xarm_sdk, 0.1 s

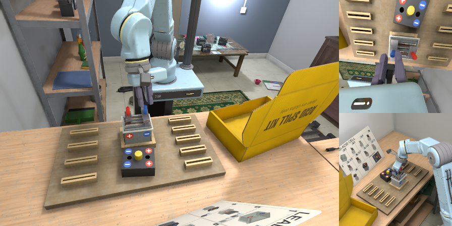R 555 -181 180, 30 9 -95, 29 -96 0, 18. Camera 1003 -245 513, -74 24 -63, 25 97 8
arm.set_servo_cartesian([555.4, -181.0, 179.6, -179.8, -18.4, 16.6])
arm.set_gripper_position(210)

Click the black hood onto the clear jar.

arm.set_servo_cartesian([575.1, -185.7, 188.6, -179.7, -18.9, 26.0])
arm.set_gripper_position(375)
